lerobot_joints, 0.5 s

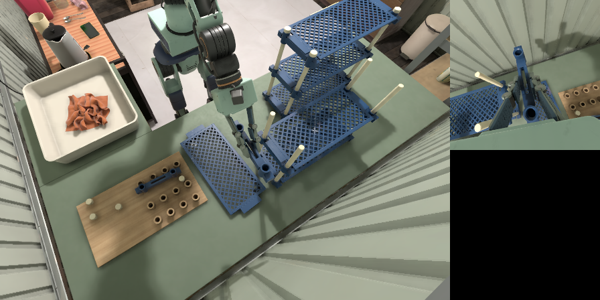R joints 30 26 22 97 -8 16 -3, 706 -128 1170, 68 -4 -73, -7 -100 -1, 22. Torso joints 444. Base. Camera 887 -336 1738, -34 23 -91, 53 84 1
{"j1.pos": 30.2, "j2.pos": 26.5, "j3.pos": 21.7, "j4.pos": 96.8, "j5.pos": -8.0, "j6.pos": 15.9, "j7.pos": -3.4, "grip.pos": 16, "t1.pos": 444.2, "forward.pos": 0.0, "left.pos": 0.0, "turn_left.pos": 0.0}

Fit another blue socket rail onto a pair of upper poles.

{"j1.pos": 6.8, "j2.pos": 22.7, "j3.pos": 8.5, "j4.pos": 94.3, "j5.pos": -15.0, "j6.pos": 20.5, "j7.pos": 14.9, "grip.pos": 1, "t1.pos": 444.2, "forward.pos": 0.0, "left.pos": 0.0, "turn_left.pos": 0.0}
